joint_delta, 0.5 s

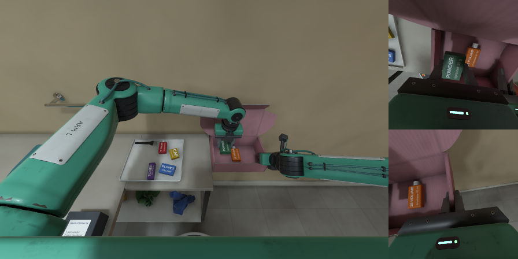R joints 84 69 -123 128 15 -54 92, 516 -332 84, 66 0 -75, 0 -100 -1, 9. L joints 90 -3 -105 80 93 -75 82, 540 -146 139, 0 -1 -100, -1 -100 1, 48. Torso joints 689. Base. Head 0 47. Camera 135 -3 680, 68 0 -73, 0 -100 0

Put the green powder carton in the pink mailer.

R500502501501498503502491 L449486462468463542494490 B500500500
